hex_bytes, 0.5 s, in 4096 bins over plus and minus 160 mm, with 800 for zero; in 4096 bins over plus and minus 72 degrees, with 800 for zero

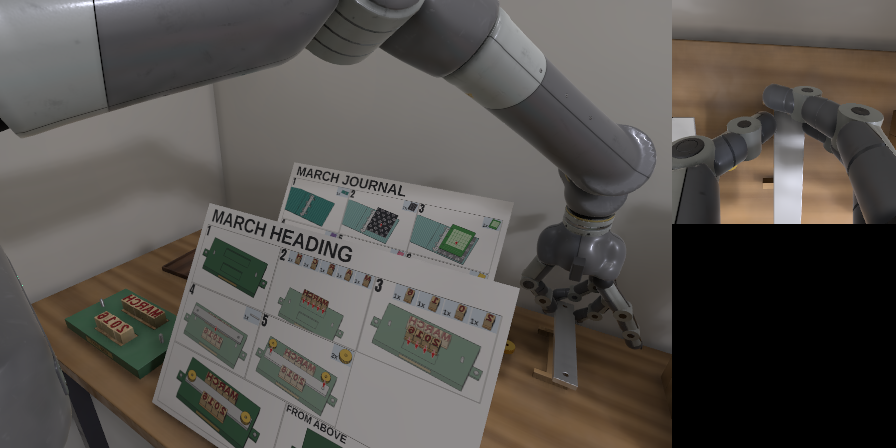R 402 386 517, 18 97 18, 85 -6 -53, 23, tips 0 -19 174, 30 -9 169, 0 27 178, -30 99 175. Base. Camera 1265, 1 42 91, 100 -2 0

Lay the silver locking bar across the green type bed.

7A080574581E81679BF2E8007F58108008008008007F47F4800800800800800800
